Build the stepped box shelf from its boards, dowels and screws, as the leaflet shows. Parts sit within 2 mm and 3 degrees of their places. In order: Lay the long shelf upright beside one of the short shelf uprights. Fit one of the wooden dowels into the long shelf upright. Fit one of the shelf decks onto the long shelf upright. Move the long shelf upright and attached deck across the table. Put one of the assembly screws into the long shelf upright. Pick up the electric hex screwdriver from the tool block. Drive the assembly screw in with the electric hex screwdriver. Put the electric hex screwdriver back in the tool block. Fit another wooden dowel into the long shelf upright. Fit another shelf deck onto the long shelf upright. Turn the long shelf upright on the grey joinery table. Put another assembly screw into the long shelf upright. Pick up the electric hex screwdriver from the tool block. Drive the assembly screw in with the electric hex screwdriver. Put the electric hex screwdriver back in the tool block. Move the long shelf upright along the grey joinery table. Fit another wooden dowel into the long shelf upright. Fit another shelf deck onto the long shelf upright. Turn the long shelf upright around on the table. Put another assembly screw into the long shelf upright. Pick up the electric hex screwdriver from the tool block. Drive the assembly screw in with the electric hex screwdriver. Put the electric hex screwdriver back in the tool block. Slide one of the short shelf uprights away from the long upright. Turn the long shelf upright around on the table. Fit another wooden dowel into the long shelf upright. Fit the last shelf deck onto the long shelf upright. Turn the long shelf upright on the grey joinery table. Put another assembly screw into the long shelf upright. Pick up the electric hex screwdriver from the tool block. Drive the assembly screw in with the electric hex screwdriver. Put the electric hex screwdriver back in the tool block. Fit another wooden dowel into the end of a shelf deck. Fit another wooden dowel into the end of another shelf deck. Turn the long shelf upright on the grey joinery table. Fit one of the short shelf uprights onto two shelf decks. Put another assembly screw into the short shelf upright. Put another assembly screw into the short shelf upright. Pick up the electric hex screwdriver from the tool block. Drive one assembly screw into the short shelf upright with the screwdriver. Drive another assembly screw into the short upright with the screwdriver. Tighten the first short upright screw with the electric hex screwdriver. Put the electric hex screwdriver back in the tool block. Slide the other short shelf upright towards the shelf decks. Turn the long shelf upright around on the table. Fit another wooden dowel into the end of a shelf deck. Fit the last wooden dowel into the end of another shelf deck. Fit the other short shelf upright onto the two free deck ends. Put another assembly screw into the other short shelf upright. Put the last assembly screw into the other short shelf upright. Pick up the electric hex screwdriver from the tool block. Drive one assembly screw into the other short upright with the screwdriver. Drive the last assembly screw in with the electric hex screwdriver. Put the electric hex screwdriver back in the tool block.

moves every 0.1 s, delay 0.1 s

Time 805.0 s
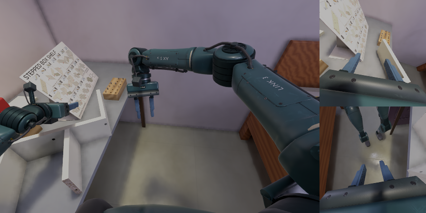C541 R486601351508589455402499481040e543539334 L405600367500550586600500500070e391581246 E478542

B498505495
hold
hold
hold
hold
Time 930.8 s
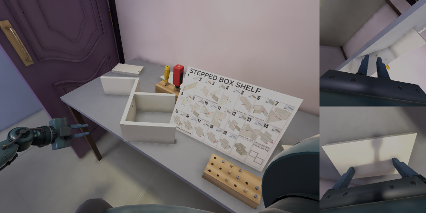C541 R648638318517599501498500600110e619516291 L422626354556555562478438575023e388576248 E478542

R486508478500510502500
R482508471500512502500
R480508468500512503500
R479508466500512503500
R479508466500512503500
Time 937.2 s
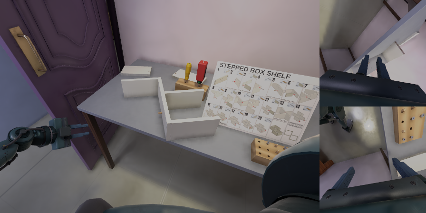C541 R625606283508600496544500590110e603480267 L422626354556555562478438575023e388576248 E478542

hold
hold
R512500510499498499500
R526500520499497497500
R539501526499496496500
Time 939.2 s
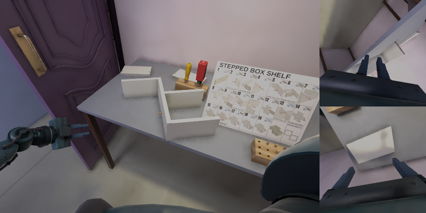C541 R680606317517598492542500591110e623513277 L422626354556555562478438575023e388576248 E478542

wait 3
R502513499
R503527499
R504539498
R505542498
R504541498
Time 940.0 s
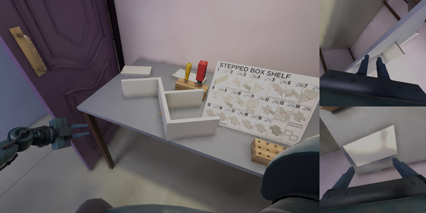C541 R681616316517598492543500591110e624520280 L422626354556555562478438575023e388576248 E478542

R503537498
R502529498
R502521499
R501516499
R500515500
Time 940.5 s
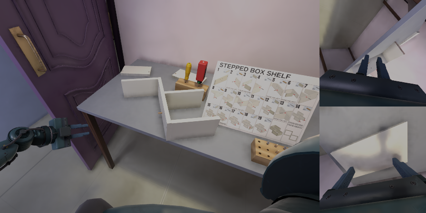C541 R682633316516598492543500591110e624534284 L422626354556555562478438575023e388576248 E478542

R500514500
R501512500
R500510500
hold
hold
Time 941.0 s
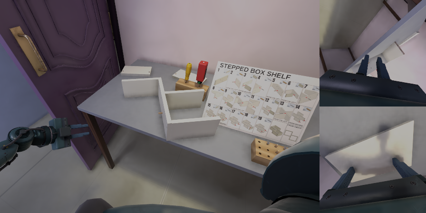C541 R684638316517598492543500590110e624540286 L422626354556555562478438575023e389576248 E478542

R494509493500493502500
R488508486501487503500
R482508481501484505500
R480508480501483506500
R479507479500483506500
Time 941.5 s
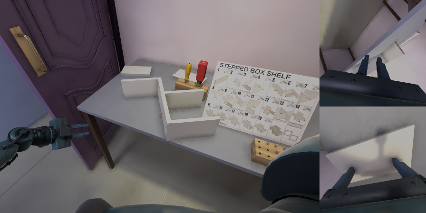C541 R680638311514599496529500596110e625533284 L422626354556555562478438575023e388576248 E478542

R479508479500483506500
R480508480500483506500
R481508483499483506500
R483508486499484505500
R487506490499486503500
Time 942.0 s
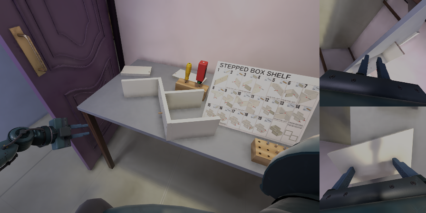C541 R671638302506600501498499600110e626525279 L422626354556555562478438575023e388576248 E478542

R491496495499491502500
R495484499
R499471500
R499462499
R499453500
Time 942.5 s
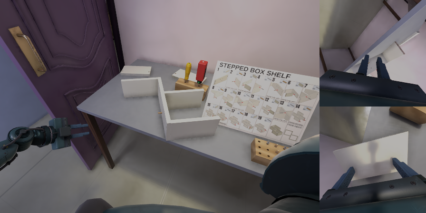C541 R667634299503600501485500599110e625517274 L422625354556555562478438575023e388576247 E478542

R498447501
R498452500
R499465500
R500482500
hold
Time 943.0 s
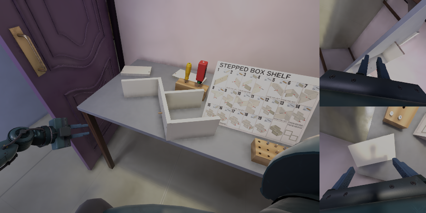C541 R667608299504600501485500599110e619500268 L422625354556555562478438575023e388576248 E478542

hold
hold
hold
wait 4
R484498505500499504500e496494503 L501488500
R467495509500498508500 L502475499
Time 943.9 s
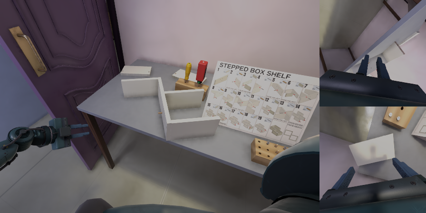C541 R667606299503600501485500599110e619500268 L422626354556555562478438575023e388576248 E478542

R453493512500497510500 L503462498
R444492514500497513500 L505456497
R440491515500496514500 L506453497
R439491515500496515500 L507455497
R439492516500496515500 L506464497
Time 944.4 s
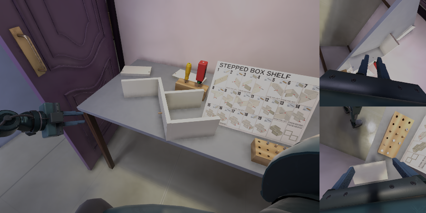C541 R638602306481598500479496598110e615493267 L424603353556555562478438575023e381565245 E478542

R439492516501497515500e497496500 L504475497
R439492516501497515500 L503487498
R439492515500496515500
R439493516500496515500
R439493516501497515500
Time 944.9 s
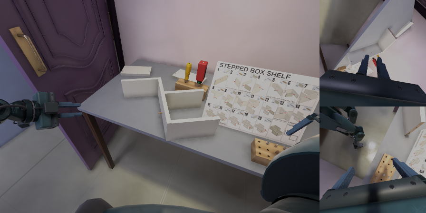C541 R608598313458591498474490596110e614491267 L426594352556555562478438575023e378559245 E478542

R439494515501496515500
R440494515501496515500e507514511
R440494516500497515500
R440494515500497515500
R441495515501496515500
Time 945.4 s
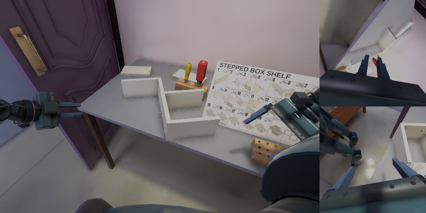C541 R572594322433574494471481594110e617498272 L426594352556555562478438575023e379559245 E478542

R441495515501496514500
R441496516501497514500
R440496516500497515500
R441496516501496515500
R441497515501496514500
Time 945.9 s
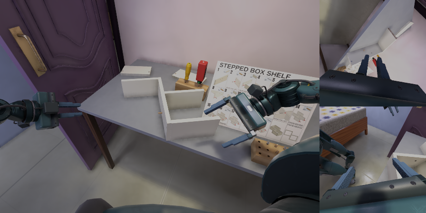C541 R540591330416554489470473592110e622517283 L426594352556555562478438575023e378559245 E478542

R442497515501497514500
R444497515500498514500
R454498514501498512500
R467499510501498508500
R483500505500499504500
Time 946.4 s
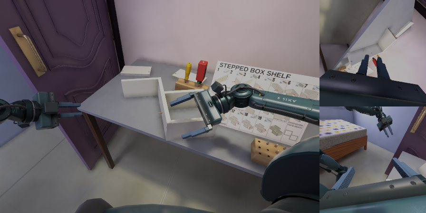C541 R513589336407534484472466590110e618554294 L426594352556555562478438575023e378559245 E478542

hold
R499501500
R500501500
hold
hold
hold
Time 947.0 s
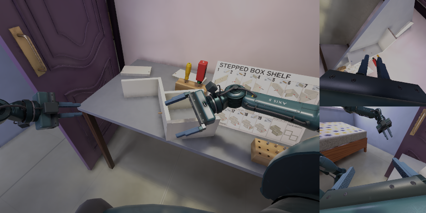C541 R509589337406530483472465589110e615560296 L426594352556555562478438575023e378559245 E478542

L501500501
hold
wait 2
B500500497
B500501489
B501502477
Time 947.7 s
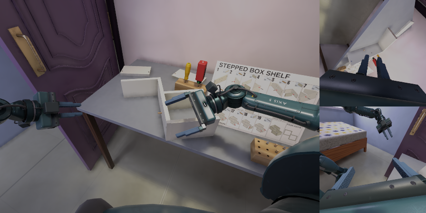C541 R509589337406531483472465589110e615560296 L426594352556555562478438575023e379559245 E478542

B502504465
L500500500 B503505453
B503506444
B503507436
B504508430
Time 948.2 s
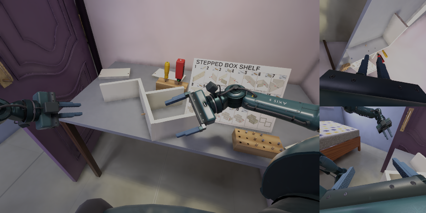C541 R509589337406531483472465589110e615560296 L426594352556555562478438575023e379559245 E478542

B504508425
B504508423
B504508423
B505508424
B504508428
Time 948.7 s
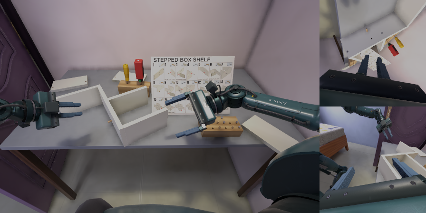C541 R509589337406530483473465589110e615560296 L426594352556555562478438575023e378559245 E478542

B504508434
B503507442
B503505451
B502504461
B501503472
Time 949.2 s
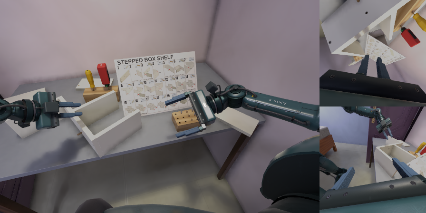C541 R509589337406531483473465589110e614560298 L426594352556555562478438575023e379559243 E478542

B500501485
hold
hold
hold
hold
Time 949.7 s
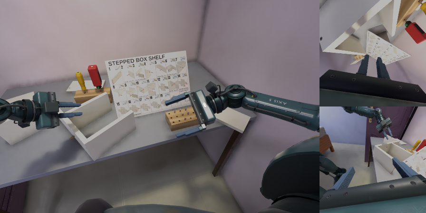C541 R509589337406531483472465589110e615560296 L426594352556555562478438575023e379559245 E478542

hold
R503499499491503500460
R506499498482506501460
R509499497474508502460
R511498497469509502460
R512498498467510502460
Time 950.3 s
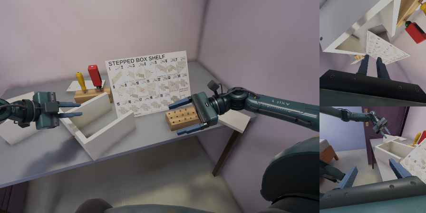C541 R511589337405525483480487597088e617558295 L426594352556555562478438575023e379559245 E478542

R512499499467510502465
R512500501467510503500
R512500502467509503500
R513500503467509503500
R513501503467509504500
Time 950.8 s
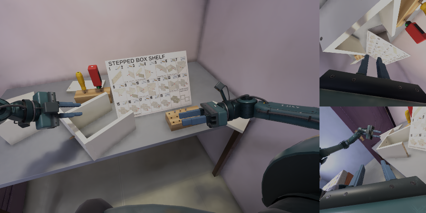C541 R518588337401512489496547588043e620553292 L426594352556555562478438575023e379559245 E478542

R513502504467508505500
R514503505467508505500
R514503506467507505500
R514504506467507506500
R515504507467507506500
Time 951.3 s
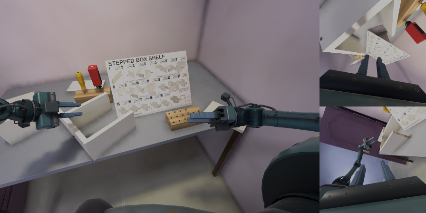C541 R525589339400500500500590544044e621549290 L426594352556555562478438575023e379559245 E478542

R516505508467507507500
R516506509468507508500
R516506508468507508500
R517506509467507509500
R518507509467506510500
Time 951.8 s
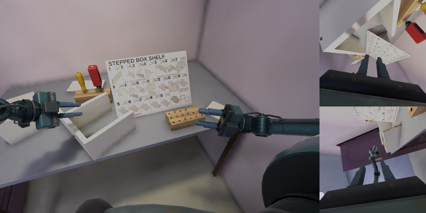C541 R534592344402491515489598484044e622547289 L426594352556555562478438575023e379559245 E478542

R519508510468506511500
R520509510469507511500
R521509509469507512500
R522509509469506513500
R522509510469507514500
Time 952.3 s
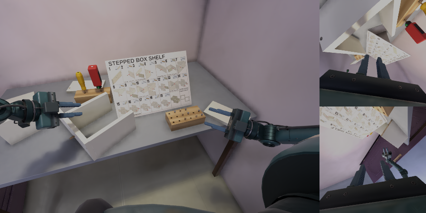C541 R544596348406487532469572438044e622547288 L426594352556555562478438575023e379559245 E478542

R523509510469507515500
R524510509470507516500
R526510509471507517500
R527510508472508518500
R528510507472508518500
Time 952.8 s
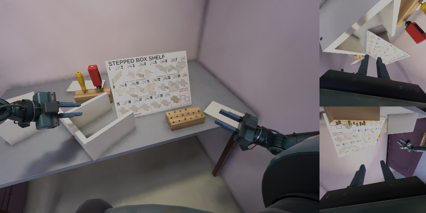C541 R558602354416486553446509417044e623546288 L426594352556555562478438575023e379559245 E478542

R529510507473508519500
R530510507473509520500
R532510506474510522500
R533509504476510522500
R534509503477510523500
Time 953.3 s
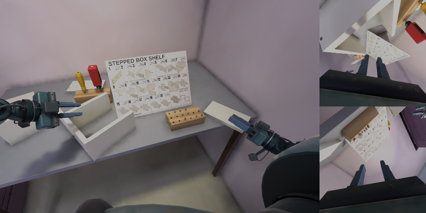C541 R574607358431489572442449437044e623545287 L426594352556555562478438575023e379559245 E478542

R536508502477511524500
R538508501478511525500
R539507499480512526500
R540505498482513526500
R539504497483513526500
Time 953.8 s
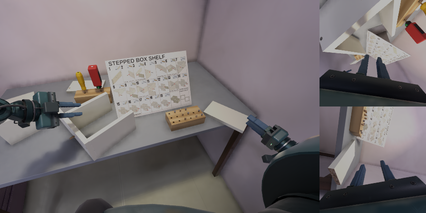C541 R592611359448495585464411472044e623542287 L426594352556555562478438575023e379559245 E478542

R533503497487511522500
R525502497491508516500
R513501498495504508500
R504500499
R500500500500501500500
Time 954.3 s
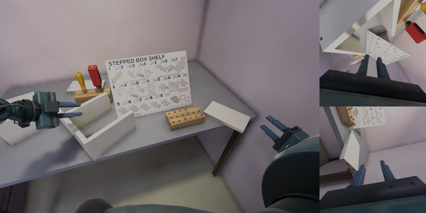C541 R610613357466501594499400500044e623539288 L426594352556555562478438575023e379559245 E478542

hold
hold
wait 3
R499500500
hold
hold
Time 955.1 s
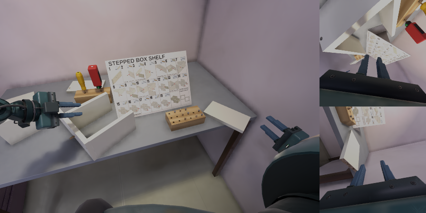C541 R609613357467501594499400500044e623539288 L426594352556555562478438575023e379559245 E478542

hold
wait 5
R499514504
R499529509
R498543513501500501500
R498548516
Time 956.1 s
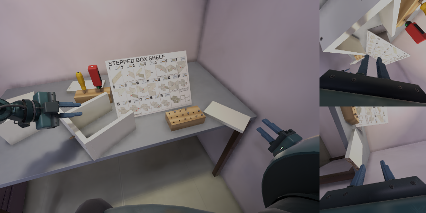C541 R609619359467501594499400500044e623546286 L426594352556555562478438575023e379559245 E478542

R496545518500501501500
R496536520e481545502
R494522522500501500500
R492509524
R493503524
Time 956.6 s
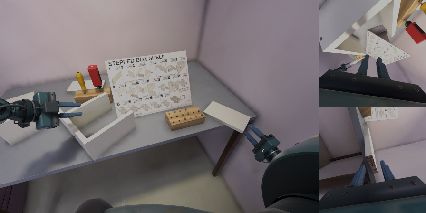C541 R606640370468499595501400499044e616573283 L426594352556555562478438575023e379559245 E478542

R494500522
R494500518
R495500514
R497500508
hold
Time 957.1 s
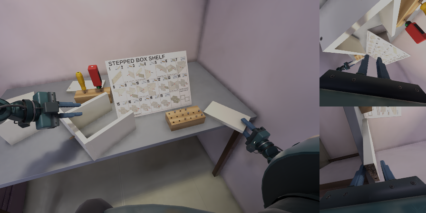C541 R603640380468499595501400499044e611578287 L426594352556555562478438575023e379559245 E478542

hold
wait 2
R500500500500500500460
R500500500500500500460
R500500500500500500460
hold
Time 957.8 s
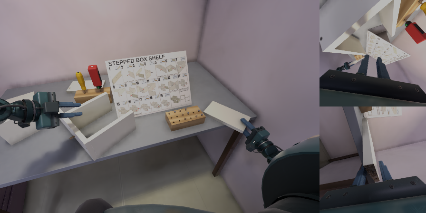C541 R603640380468499595501400499036e611578288 L426594352556555562478438575023e379559245 E478542

hold
hold
hold
hold
R503491501
R506479502
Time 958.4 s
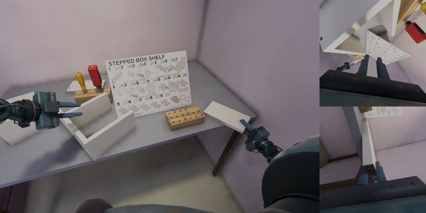C541 R603640381468499595501400499018e611578288 L426594352556555562478438575023e379559245 E478542

R511466505
R513461505
R513462505
R510470503
R505483502
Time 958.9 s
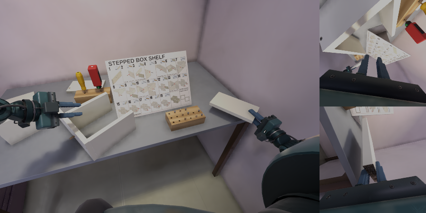C541 R608624382468500595500400500018e619563287 L426594352556555562478438575023e379559245 E478542

hold
R500498500
hold
R498498499501500502500 L501498499501500501527
R486494497501499504500 L509490498503502506500
